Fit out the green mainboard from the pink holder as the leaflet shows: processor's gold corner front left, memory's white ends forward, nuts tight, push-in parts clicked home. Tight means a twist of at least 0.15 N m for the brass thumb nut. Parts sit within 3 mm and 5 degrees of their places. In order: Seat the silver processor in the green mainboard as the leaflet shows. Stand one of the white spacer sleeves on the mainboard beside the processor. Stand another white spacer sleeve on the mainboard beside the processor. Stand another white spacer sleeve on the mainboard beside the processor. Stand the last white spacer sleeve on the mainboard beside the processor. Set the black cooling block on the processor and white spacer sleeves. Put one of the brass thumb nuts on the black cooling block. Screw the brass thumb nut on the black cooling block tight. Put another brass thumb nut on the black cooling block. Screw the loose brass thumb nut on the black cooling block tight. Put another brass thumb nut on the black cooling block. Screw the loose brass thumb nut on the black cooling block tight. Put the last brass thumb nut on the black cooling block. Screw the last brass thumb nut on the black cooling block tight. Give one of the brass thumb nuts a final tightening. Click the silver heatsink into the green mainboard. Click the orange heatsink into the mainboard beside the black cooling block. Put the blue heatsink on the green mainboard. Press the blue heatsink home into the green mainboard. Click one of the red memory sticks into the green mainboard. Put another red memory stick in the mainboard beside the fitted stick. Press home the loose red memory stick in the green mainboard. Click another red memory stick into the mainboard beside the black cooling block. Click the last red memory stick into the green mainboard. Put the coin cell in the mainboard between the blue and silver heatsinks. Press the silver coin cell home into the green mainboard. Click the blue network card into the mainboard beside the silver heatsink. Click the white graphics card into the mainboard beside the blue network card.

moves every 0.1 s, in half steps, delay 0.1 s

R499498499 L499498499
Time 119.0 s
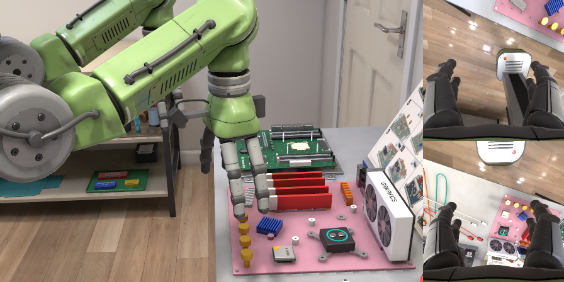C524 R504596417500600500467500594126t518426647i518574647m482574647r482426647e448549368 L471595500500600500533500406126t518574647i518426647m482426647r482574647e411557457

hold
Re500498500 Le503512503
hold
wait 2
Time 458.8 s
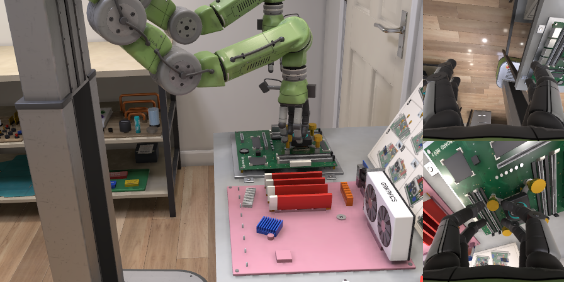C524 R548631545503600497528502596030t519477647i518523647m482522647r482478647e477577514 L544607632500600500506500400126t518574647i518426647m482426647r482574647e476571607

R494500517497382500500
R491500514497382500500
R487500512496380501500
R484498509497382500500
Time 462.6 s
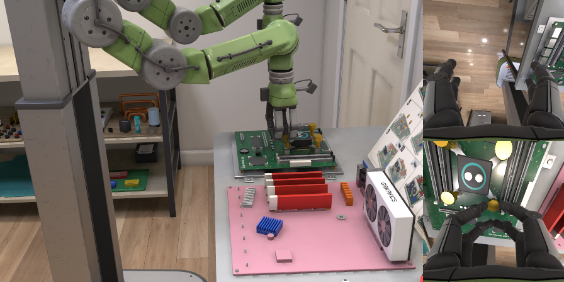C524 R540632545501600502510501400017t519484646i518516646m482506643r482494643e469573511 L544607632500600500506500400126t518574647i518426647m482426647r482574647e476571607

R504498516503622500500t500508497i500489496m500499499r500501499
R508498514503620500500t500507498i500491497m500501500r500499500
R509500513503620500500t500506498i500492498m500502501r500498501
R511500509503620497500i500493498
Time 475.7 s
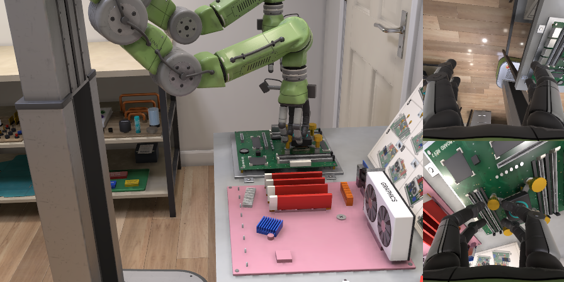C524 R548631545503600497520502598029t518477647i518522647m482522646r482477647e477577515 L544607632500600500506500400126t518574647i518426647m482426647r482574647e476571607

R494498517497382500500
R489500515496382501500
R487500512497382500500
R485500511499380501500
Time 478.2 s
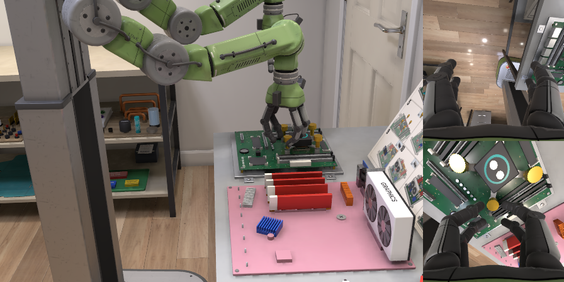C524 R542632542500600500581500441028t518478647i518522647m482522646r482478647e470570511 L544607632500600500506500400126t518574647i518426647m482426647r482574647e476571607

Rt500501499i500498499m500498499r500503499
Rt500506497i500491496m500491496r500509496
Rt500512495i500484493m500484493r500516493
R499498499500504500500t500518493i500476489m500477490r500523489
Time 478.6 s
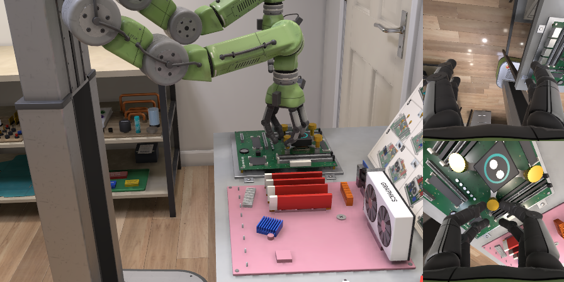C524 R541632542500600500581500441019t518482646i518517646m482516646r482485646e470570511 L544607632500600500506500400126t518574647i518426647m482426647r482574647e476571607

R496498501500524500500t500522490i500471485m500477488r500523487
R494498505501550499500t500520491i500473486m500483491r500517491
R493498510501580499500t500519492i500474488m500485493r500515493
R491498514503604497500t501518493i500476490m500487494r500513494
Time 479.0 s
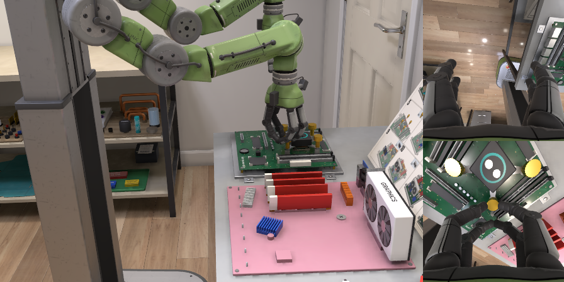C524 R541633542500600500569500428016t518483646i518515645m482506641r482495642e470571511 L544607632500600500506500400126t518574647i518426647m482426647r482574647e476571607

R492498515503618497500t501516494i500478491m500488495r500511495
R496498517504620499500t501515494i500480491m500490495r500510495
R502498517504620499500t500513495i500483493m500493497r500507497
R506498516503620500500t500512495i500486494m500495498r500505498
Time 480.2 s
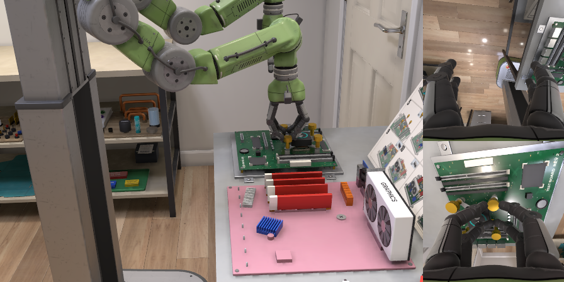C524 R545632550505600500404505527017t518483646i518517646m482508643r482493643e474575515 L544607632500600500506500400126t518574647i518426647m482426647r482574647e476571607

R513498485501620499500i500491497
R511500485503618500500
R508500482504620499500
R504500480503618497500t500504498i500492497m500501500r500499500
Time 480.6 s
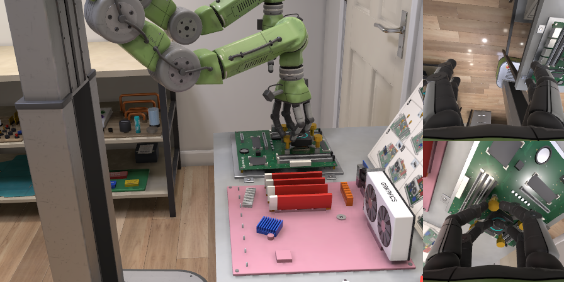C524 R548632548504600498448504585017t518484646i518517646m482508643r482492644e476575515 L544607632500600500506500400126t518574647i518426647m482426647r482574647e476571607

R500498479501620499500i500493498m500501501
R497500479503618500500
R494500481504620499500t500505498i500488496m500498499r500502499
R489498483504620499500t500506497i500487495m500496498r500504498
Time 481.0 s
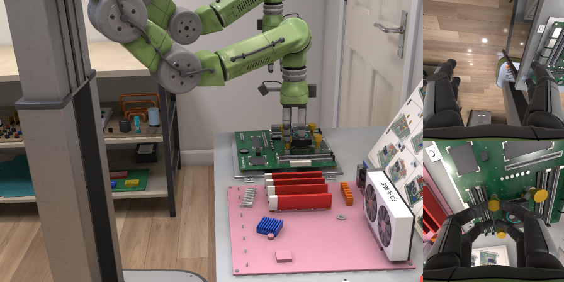C524 R548632544502600497530502595018t518484646i518518646m482510644r482491644e477576514 L544607632500600500506500400126t518574647i518426647m482426647r482574647e476571607

R486498485503620500500t500508497i500486495m500495498r500505498
R484500488503620500500t500509497i500486495r500504498
R482498492501618499500t500510497i500484494m500495498r500505498
R480498493501612499500i500485495
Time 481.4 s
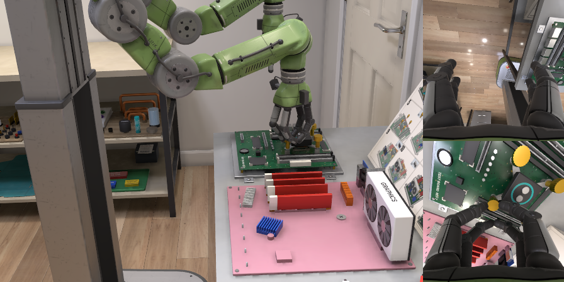C524 R546632542501600498592500540017t518484646i518516646m482507643r482494643e475578513 L544607632500600500506500400126t518574647i518426647m482426647r482574647e476571607

R487498495501572499500t500509497i500486495m500497499r500504499
Rt500508497i500488495m500498499r500502499
R497500497500504500500t500507497i500490496m500500501r500501500
Rt500506498i500492497m500501501r500499501
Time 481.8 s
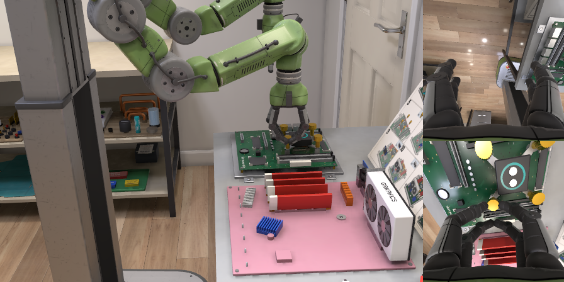C524 R544632541501600499599499488017t518484646i518516646m482507643r482494643e473580512 L544607632500600500506500400126t518574647i518426647m482426647r482574647e476571607

Rt500505499m500502501r500498501
Rt500504499i500494498m500501500
Rt500501500i500498500m500500499r500500499
Rt500500499i500501500
Rt500499500i500501500m500501500r500499500
Rt500498500i500502500m500502501
Rt500498500i500502500m500503501r500497501
Rt500495500i500504500m500508501r500492501
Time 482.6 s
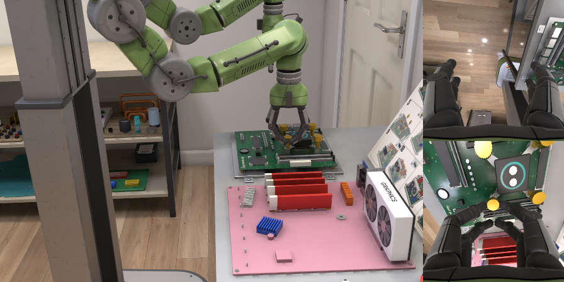C524 R544632541500600499599499488021t518481647i518518647m482509644r482492643e473580512 L544607632500600500506500400126t518574647i518426647m482426647r482574647e476571607

Rt500497500m500510502r500489502
Rm500509502r500490502
R499498499m500506502r500493502
R499498499500496500500m500504501r500496501
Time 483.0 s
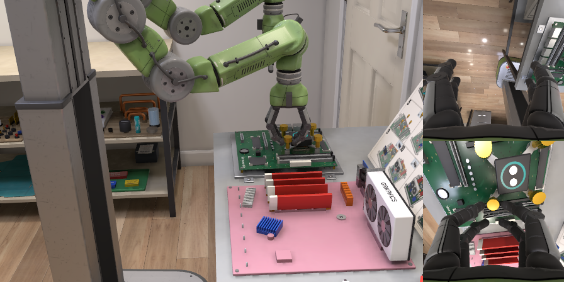C524 R544632541500600499599499488029t518478647i518522647m482518646r482482645e473580512 L544607632500600500506500400126t518574647i518426647m482426647r482574647e476571607

R501498499500476500500
R507498499500452500500r500498500
R511496500499420501500
R513492505499394501500
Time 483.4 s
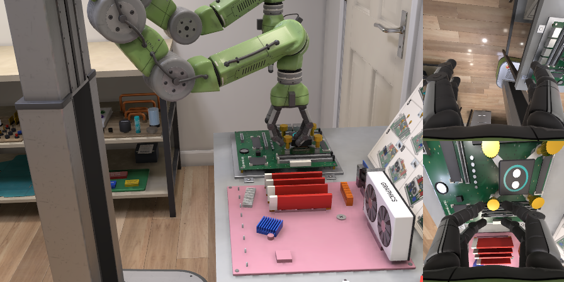C524 R544632541500600498600500505029t518478647i518522647m482522647r482478646e473579512 L544607632500600500506500400126t518574647i518426647m482426647r482574647e476571607

R514492509497382500500
R512496510497380500500
R509498513497380500500
R505498514497380500500
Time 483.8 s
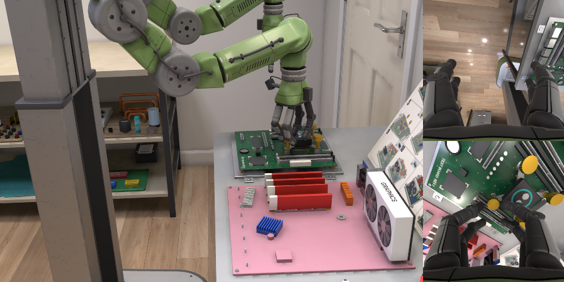C524 R548631543502600497567501575029t518478647i518522647m482522647r482477646e476577514 L544607632500600500506500400126t518574647i518426647m482426647r482574647e476571607

R501498516497380500500
R498498515497382500500
R495500515497382500500
R489500515497380500500
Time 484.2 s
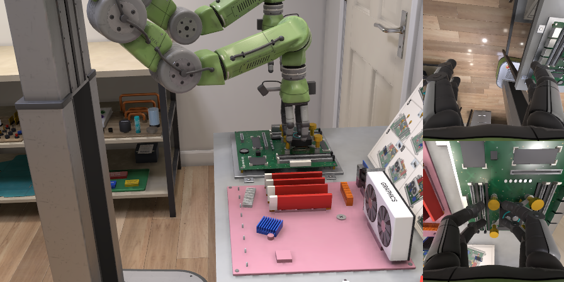C524 R548631546504600497487503599029t518478647i518522647m482522647r482477646e477576515 L544607632500600500506500400126t518574647i518426647m482426647r482574647e476571607

R487498512497380500500
R485498511497380500500
R483500508496380501500
R480500505496380501500
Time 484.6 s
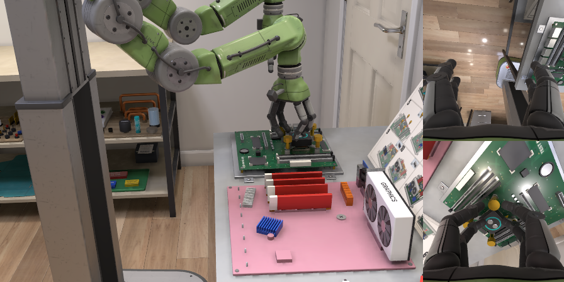C524 R546631550505600499411505546029t518478647i518522647m482522647r482477646e474575515 L544607632500600500506500400126t518574647i518426647m482426647r482574647e476571607

R480500499499382501500
R480498496499382501500
R482498492497380500500
R484500488497380500500
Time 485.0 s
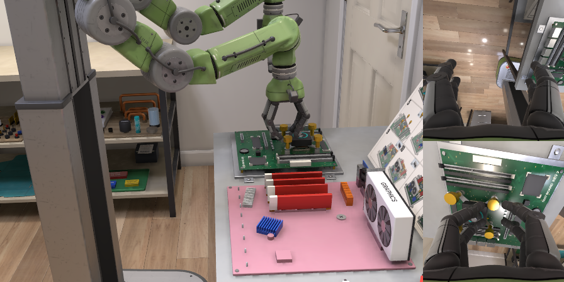C524 R543631550504600501404504474029t518478647i518522647m482522647r482477646e472575514 L544607632500600500506500400126t518574647i518426647m482426647r482574647e476571607

R485500484497380500500
R488498481497380500500
R491498481496380501500
R497500481496380501500
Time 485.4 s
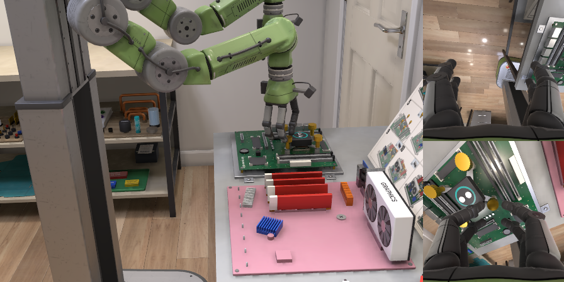C524 R540631547503600502457503410029t518478647i518522647m482522647r482477646e469574512 L544607632500600500506500400126t518574647i518426647m482426647r482574647e476571607

R499500482497380500500
R504500480497380500500
R506502483497380500500
R509504486496388501500
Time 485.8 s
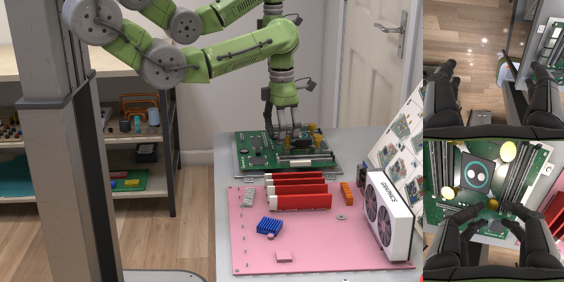C524 R540631544501600501540500408029t518478647i518522647m482522647r482477646e469572511 L544607632500600500506500400126t518574647i518426647m482426647r482574647e476571607

R506500492499428501500
hold
R499498499500496500500
hold
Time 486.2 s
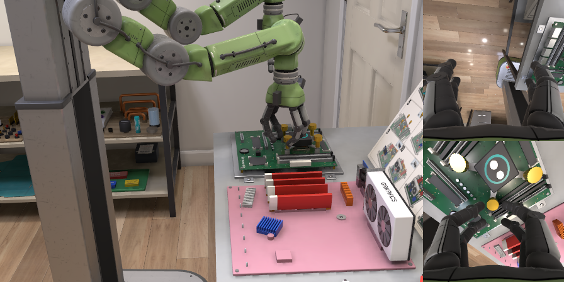C524 R542632542500600500581500442029t518478647i518522647m482522647r482477646e470570511 L544607632500600500506500400126t518574647i518426647m482426647r482574647e476571607

Rt500503500i500496500m500497500r500502501
Rt500505500i500494500m500495500r500504501
Rt500505500m500495500r500505500
Rt500505500i500494500m500495500r500506500
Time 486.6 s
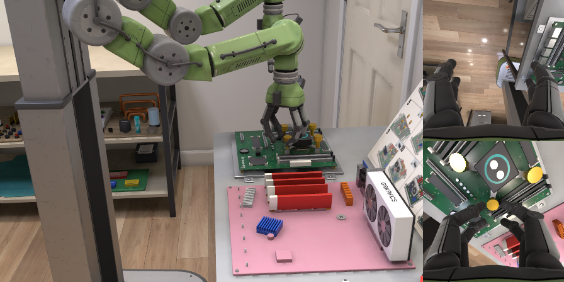C524 R542632542500600500581500442023t518480647i518519647m482520647r482479647e471570511 L544607632500600500506500400126t518574647i518426647m482426647r482574647e476571607

Rt501500500i500494500m500495500r500506500
Ri500499500m500495500r500506500
Rm500495500r500506500
Ri500500499m500495500r500506500
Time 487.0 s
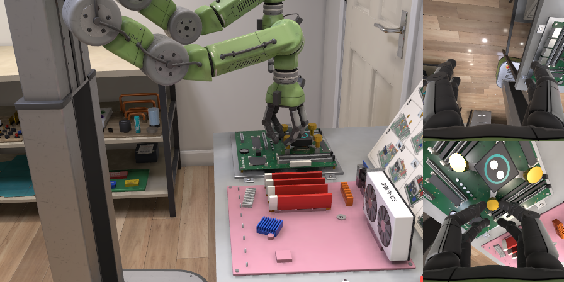C524 R542632542500600500581500442020t519481647i518517648m482513647r482487647e471570511 L544607632500600500506500400126t518574647i518426647m482426647r482574647e476571607

Rm500495500r500506500
Rm500495500r500506500
Rm500494500r500505500
Rt499508497i500489496m500491496r500509495
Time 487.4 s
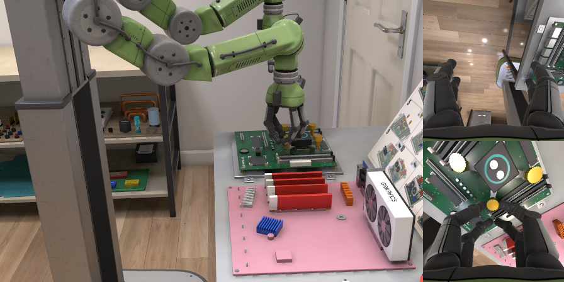C524 R542632542500600500581500442021t519481647i518517647m482508647r482493647e471570511 L544607632500600500506500400126t518574647i518426647m482426647r482574647e476571607

Rt499520491i500472486m500476485r500525484
Rt500530484i500459474m500463472r500537471
R496498498500504500500t500531482i500457471m500462469r500539468
R494498500501524499500t500531483i500458472m500462470r500539470
R493500504501550499500t500530483r500538470
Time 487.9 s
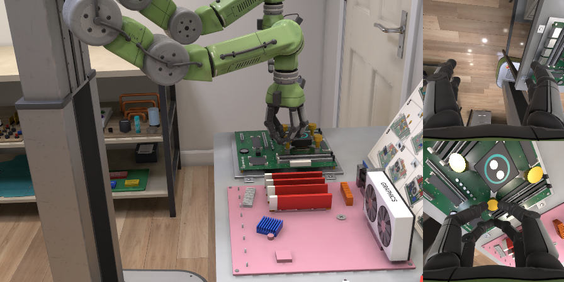C524 R542632542500600500581500441015t518484646i518515646m482505645r482496645e470570511 L544607632500600500506500400126t518574647i518426647m482426647r482574647e476571607

R491500508501582499500
R490500512503606500500
R492500515504620499500
R495500515504622499500
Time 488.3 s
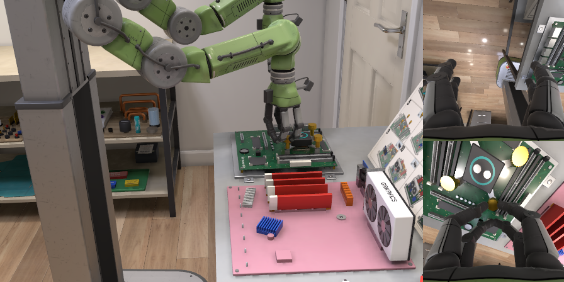C524 R540632544501600501540500408015t518484646i518515646m482505645r482496645e469572511 L544607632500600500506500400126t518574647i518426647m482426647r482574647e476571607

R501500516504622499500
R504500516503622500500
R508500514503622500500
R511500512503622500500
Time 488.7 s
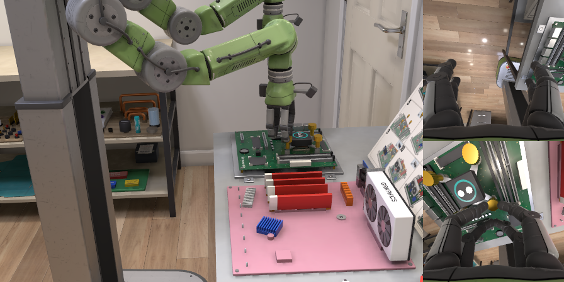C524 R540632548503600502455503411015t518484646i518515646m482505645r482496645e469574512 L544607632500600500506500400126t518574647i518426647m482426647r482574647e476571607

R515498508503622497500
R517498504503622497500
R517498501504622499500
R519498497503622500500
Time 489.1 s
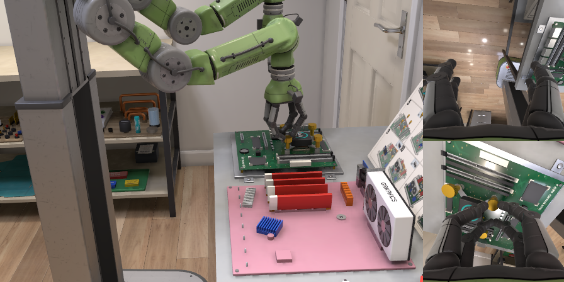C524 R543632550504600500403504476015t518484645i518515646m482505645r482496645e472575514 L544607632500600500506500400126t518574647i518426647m482426647r482574647e476571607

R517498492503622500500
R516500488503622497500
R512500484503622497500t501529484i499457472
R509498481503622500500i499457471
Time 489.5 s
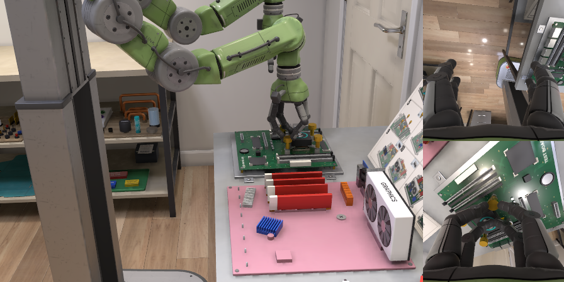C524 R547632549504600499420504560014t518485645i518515646m482505645r482496645e475575515 L544607632500600500506500400126t518574647i518426647m482426647r482574647e476571607

R505500479503622500500i499457471
R502500479503622500500t500528485i499458472m500463472r500538471
R498504474503622500500t499522487i500464476m500464473r500537472
R495504474503622500500t500523486i500463475m500463472r500538471
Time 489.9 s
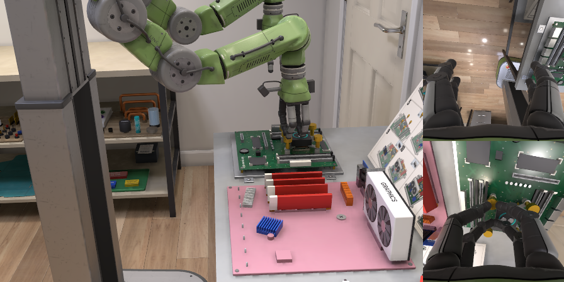C524 R549631547503600498494503600006t519490644i518511645m482505645r482496645e477576515 L544607633500600500506500400126t518574647i518426647m482426647r482574647e476571607

R490504477501622499500t500524486i500462474m500462471r500538470
R487504480501622499500
R482506481501624499500
R482506484501616499500
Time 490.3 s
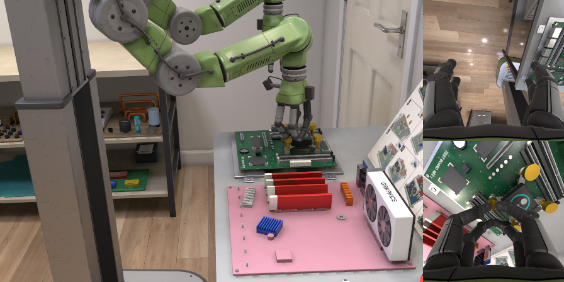C524 R547631543501600498572500569006t517490644i518511645m482505645r482496645e476577514 L544607632500600500506500400126t518574647i518426647m482426647r482574647e476571607

R485506489500576500500
hold
R495506494
hold
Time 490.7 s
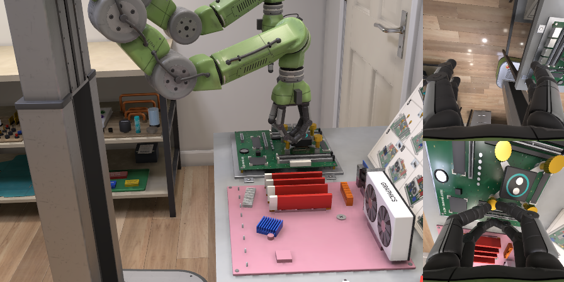C524 R545631542501600499598499522006t516489644i518511645m482505645r482496645e474579512 L544607632500600500506500400126t518574647i518426647m482426647r482574647e476571607

Rm500463472r500538471
Rt502517491i500472483m500473481r500527481
Rt502502499i500493496m500497496r500503496
Rt502490502i500509501m500515501r500485501
Rt502488503i500512502m500516502r500483502
Rt502486503i500514503
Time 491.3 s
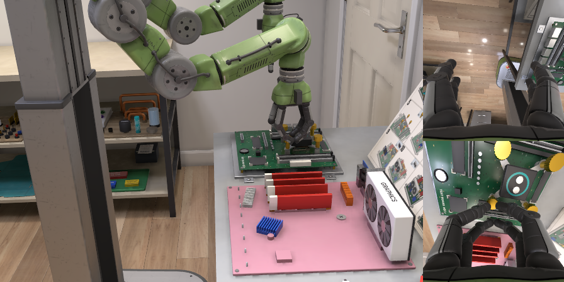C524 R546631541501600498598499521010t517488643i518513644m482511645r482489645e474579512 L544607632500600500506500400126t518574647i518426647m482426647r482574647e476571607

Rt501486504i500507502m500507501
Rt501486504i500501500
Rt500499501i500499500
Rt500504499
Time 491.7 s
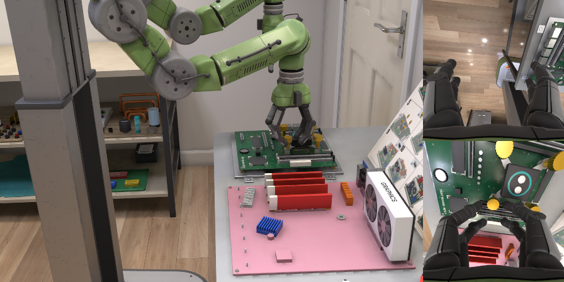C524 R545632541500600498598500521034t519473647i518523647m482522646r482479647e474579512 L544607632500600500506500400126t518574647i518426647m482426647r482574647e476571607

hold
hold
R501498499500478500500
R504498502500458500500
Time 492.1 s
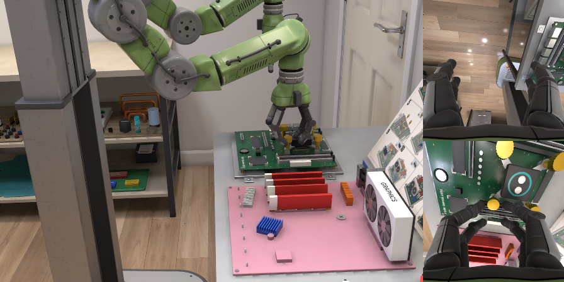C524 R545632541501600498597500522029t519477646i518522647m482522646r482478647e474579512 L544607632500600500506500400126t518574647i518426647m482426647r482574647e476571607

R504498502500466500500
R500498500500486500500
R499498499
hold
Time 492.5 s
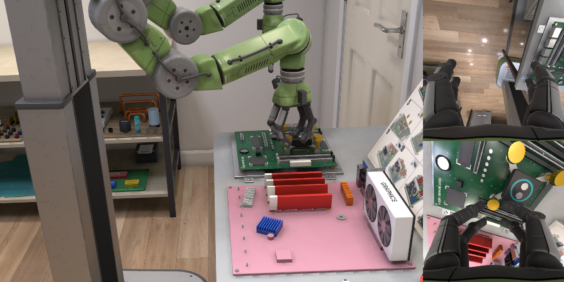C524 R546632542501600498591500541029t519477646i518522647m482522646r482478647e475578513 L544607632500600500506500400126t518574647i518426647m482426647r482574647e476571607

Rt500502500i500497500m500498500r500503500
Rt500504500i500495500m500495500r500505500
Rt500504500i500495500r500505500
Rt500504500i500495500m500495500r500505500
Rt500504500i500495500m500495500r500505500
Rt500504500i500499500m500495500r500505500
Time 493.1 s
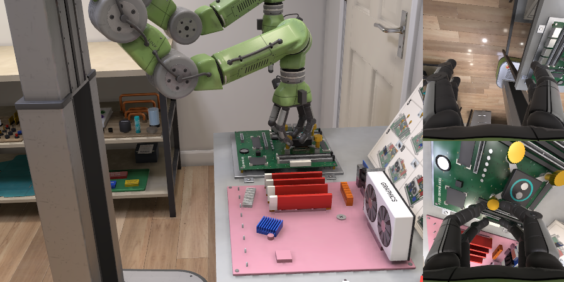C524 R546632541501600498591500541020t519482646i518518647m482517646r482483647e475578513 L544607632500600500506500400126t518574647i518426647m482426647r482574647e476571607

Rt500499500m500495500r500505500
Ri500500499m500495500r500505500
Rm500495500r500505500
Rm500495500r500505500
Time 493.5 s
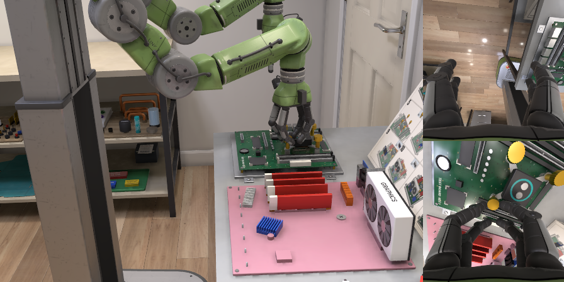C524 R546632541501600498591500541021t519482647i518518647m482511647r482489647e475578513 L544607632500600500506500400126t518574647i518426647m482426647r482574647e476571607

Rm500495500r500505500
Rt500506498i500491497m500492496r500508496
Rt500518492i500474488m500477486r500524485
Rt500528485i500461476m500464473r500536472
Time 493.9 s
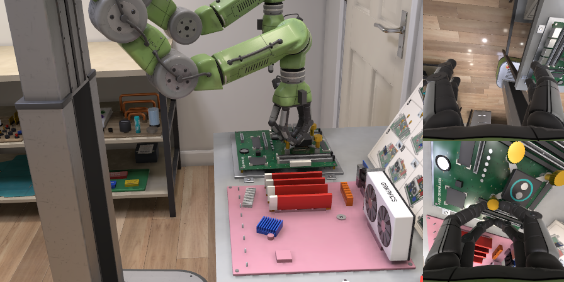C524 R546632541501600498591500541018t519483646i518517646m482506646r482494646e475578513 L544607632500600500506500400126t518574647i518426647m482426647r482574647e476571607

Rt500530483i500458473m500462470r500539469
Rr500538470
R494504497500502500500t500520489i500468480m500466475r500535475
R493504495500520500500t499521488i500467479m500465474r500535474
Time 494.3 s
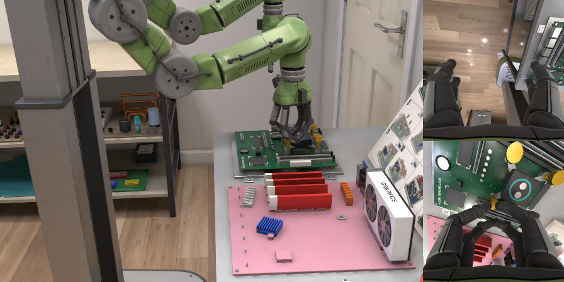C524 R546631542501600498592500540005t519490643i518511644m482505645r482496645e475578513 L544607632500600500506500400126t518574647i518426647m482426647r482574647e476571607

R489506494500546500500t500522488i500466478m500464473r500536473
R485506495501576501500t500523487i500465476m500463472r500537471
R482506495503592500500
R486506497501566501500
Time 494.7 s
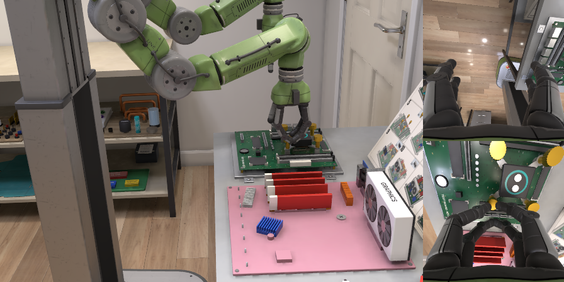C524 R545631541501600499600499504006t516489644i518511644m482505645r482496645e474579512 L544607632500600500506500400126t518574647i518426647m482426647r482574647e476571607

R492508497500530500500
hold
hold
Ri500464476
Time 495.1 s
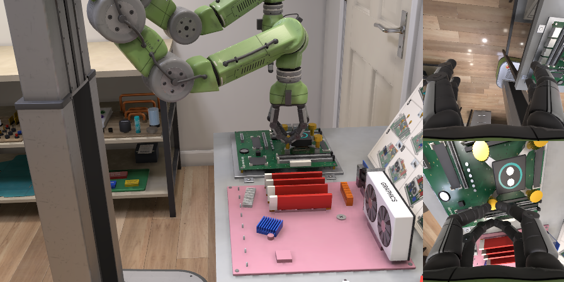C524 R544631541501600500599499484006t516489644i518511644m482505645r482496645e473580512 L544607632500600500506500400126t518574647i518426647m482426647r482574647e476571607

Rt502517491i500473485m500473482r500527482
Rt502502499i500493497m500497496r500503496
Rt502491502i500509502m500515501r500485501
Rt502488503i500512503m500516502r500483502
Rt502487504i500514503m500514503
Rt502486504i500507501
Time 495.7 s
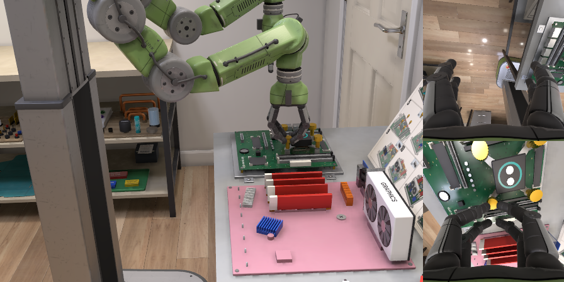C524 R544631541501600500599499483013t517487643i518516646m482515645r482485645e473580512 L544607632500600500506500400126t518574647i518426647m482426647r482574647e476571607

R493506501499500501500t502485504i500501500
Rt501484505
R497500500t500497501
Rt499505499
